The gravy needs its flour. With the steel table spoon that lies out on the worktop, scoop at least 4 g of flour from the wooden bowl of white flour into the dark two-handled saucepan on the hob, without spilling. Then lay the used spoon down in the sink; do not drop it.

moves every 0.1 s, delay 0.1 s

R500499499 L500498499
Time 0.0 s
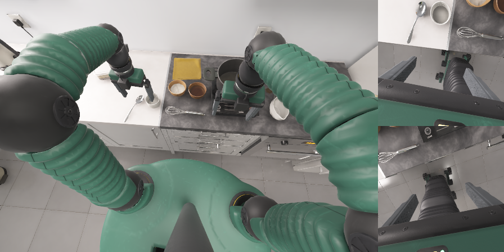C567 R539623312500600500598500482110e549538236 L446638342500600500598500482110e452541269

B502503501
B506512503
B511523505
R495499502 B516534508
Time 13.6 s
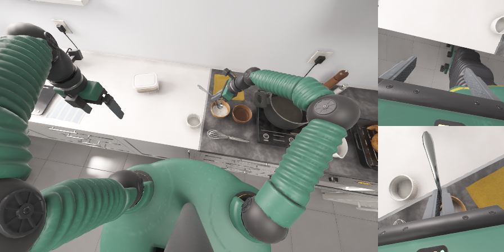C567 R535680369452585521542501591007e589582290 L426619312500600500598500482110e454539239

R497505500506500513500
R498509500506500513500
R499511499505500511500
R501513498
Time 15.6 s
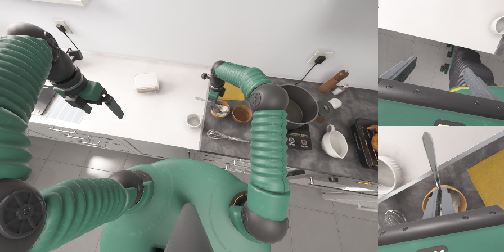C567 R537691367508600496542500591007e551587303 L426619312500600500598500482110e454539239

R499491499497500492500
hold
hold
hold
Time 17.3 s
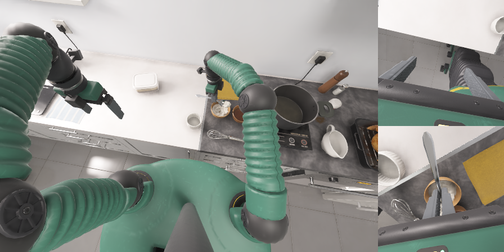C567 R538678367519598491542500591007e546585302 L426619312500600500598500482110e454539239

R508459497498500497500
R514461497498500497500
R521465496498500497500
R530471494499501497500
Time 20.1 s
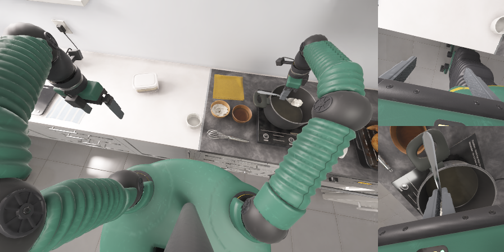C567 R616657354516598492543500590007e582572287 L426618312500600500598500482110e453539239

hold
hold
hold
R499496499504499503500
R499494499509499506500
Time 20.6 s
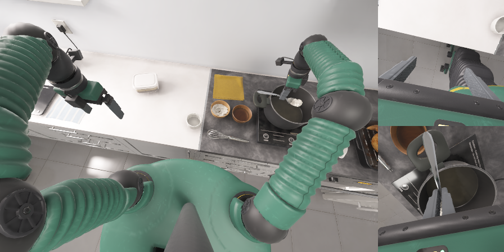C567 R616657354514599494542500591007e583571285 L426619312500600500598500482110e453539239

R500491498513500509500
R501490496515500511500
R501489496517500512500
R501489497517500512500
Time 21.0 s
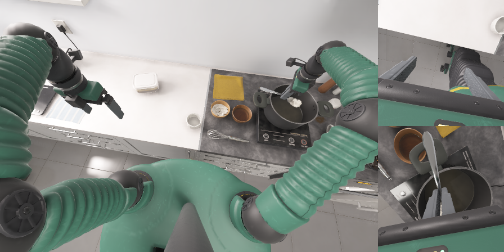C567 R616653354500599515543487589007e589564274 L426619312500600500598500482110e453539239

R501490497517500512500
R501491496516500512500
R501491495517500512500
R501492495517500512500
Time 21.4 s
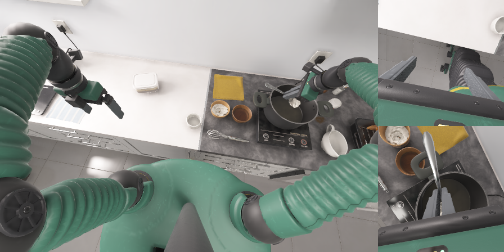C567 R617650353484591537547474584007e596561261 L426619312500600500598500482110e453539239

R502492494517500512500
R503492494517499513500
R503492494517499513500
R504493494517500512500
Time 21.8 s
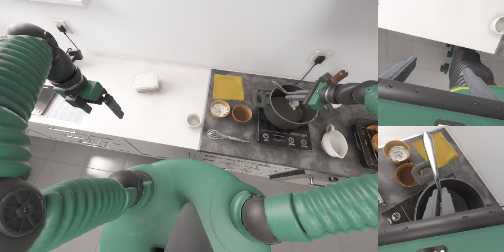C567 R618648351469576557552463577007e606565248 L426618312500600500598500482110e453539240

R504494494517500512500
R503494493517500512500
R503495492517500512500
R503495492517500512500
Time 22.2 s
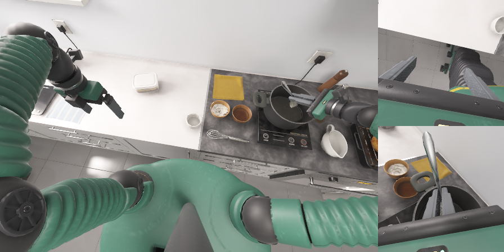C567 R620646348459554573559455567007e617577234 L426618312500600500598500482110e453539240

R504496492517500512500
R504496492517500512500
R504498492517500512500
R503498493517500512500
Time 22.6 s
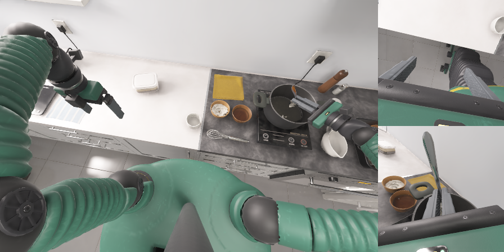C567 R622645345451527583567451555007e624595224 L426618312500600500598500482110e453539240

R503499492517500512500
R503499492517500512500
R504501492517500511500
R503501493516500511500
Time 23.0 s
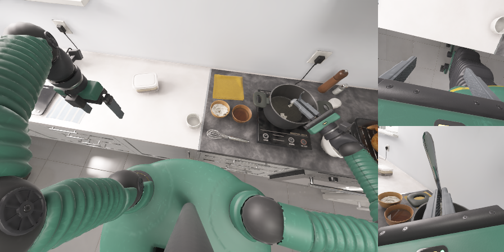C567 R624646342449497586576451543007e627616220 L426618312500600500598500482110e453539240

R503501493516500511500
R502501494515500511500
R501501495512500509500
R500500496508500506500
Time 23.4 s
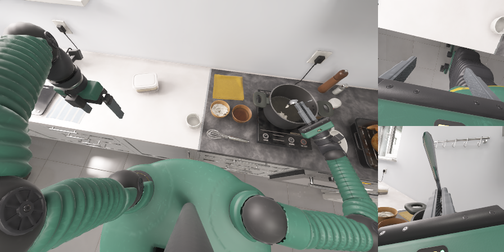C567 R626647340452472583583455533007e625634221 L426618312500600500598500482110e453539240

R499497498502500501500
R497494501496500497500
R495490502490500492500
R492488502485500489500
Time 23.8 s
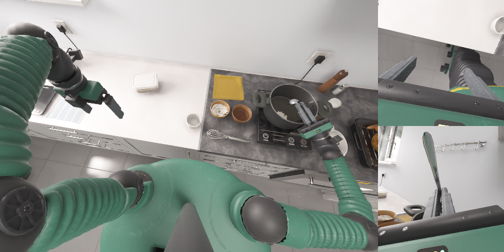C567 R625646340451477584581454535007e626630220 L426618312500600500598500482110e453539240

R491489501483500488500
R490490500484500488500
R490490500484500488500
R489491499484500488500
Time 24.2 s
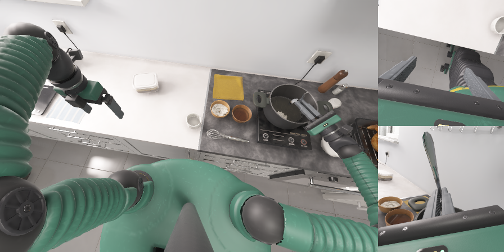C567 R622642341450506586573450546007e626608217 L426618312500600500598500482110e453539240

R488492498483500489500
R488493497484500489500
R487494497484500488500
R486494496484499488500
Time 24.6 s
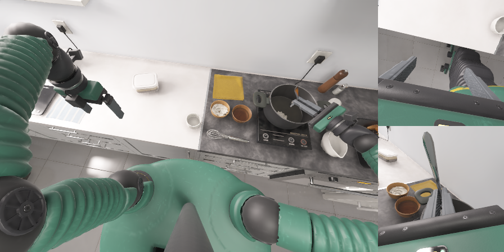C567 R617640341453535581565451558007e620585219 L426618312500600500598500482110e453539240

R486495495483499488500
R487496495483500488500
R487497495484500488500
R486497495484500489500
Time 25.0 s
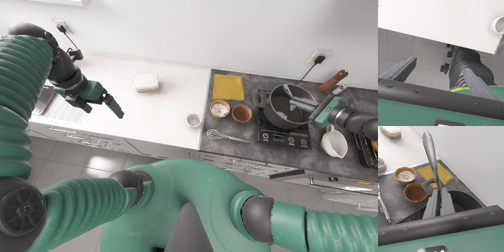C567 R613639339462561570557456569007e608565227 L426619312500600500598500482110e453539240

R486498494484499489500
R487498494483499488500
R488499494483500488500
R488499494483500488500
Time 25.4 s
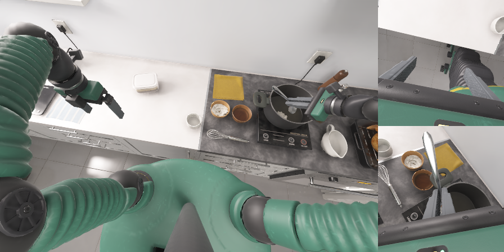C567 R608639337473581552550466579007e593552237 L426618312500600500598500482110e453539240

R488500493484500488500
R489500494484500488500
R490501494483500488500
R492501494483500488500
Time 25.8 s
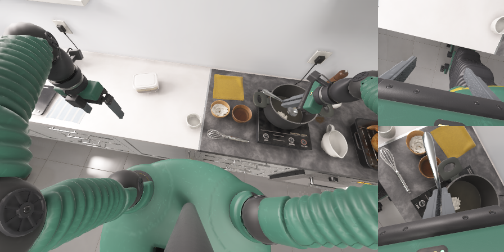C567 R603640335488594531545477586007e582547247 L426618312500600500598500482110e453539240

R493502495483500488500
R494503496484500488500
R495503497484500488500
R496503497484500489500
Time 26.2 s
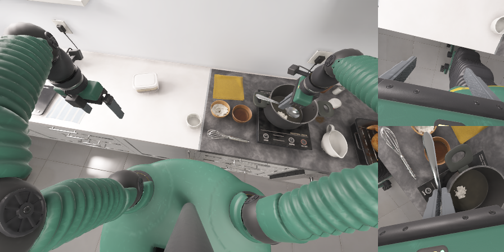C567 R601642333505600508543491590007e579548256 L426619312500600500598500482110e453539240

R497502498486500490500
R498502498490500492500
R499501498495500496500
R499499498498500499500
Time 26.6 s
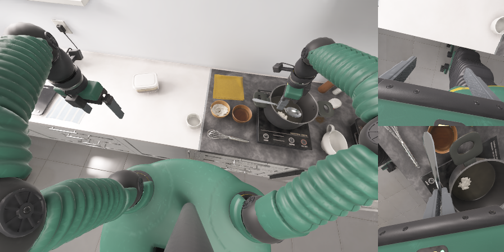C567 R601643333516598493543500590007e578551264 L426619312500600500598500482110e453539239

hold
hold
R500499499
hold
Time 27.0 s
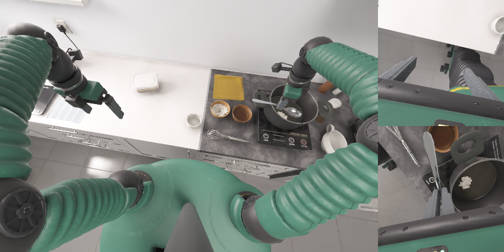C567 R601643333516598492543500590007e578551264 L426619312500600500598500482110e453539240

hold
R500499499
hold
R500499499
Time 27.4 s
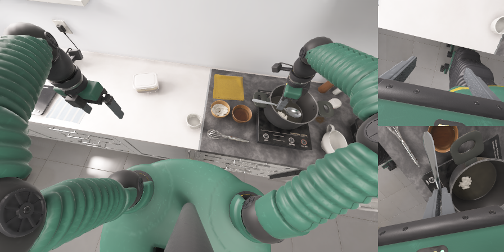C567 R601643333516598492543500590007e578551264 L426619312500600500598500482110e453539240

hold
hold
hold
B498504504
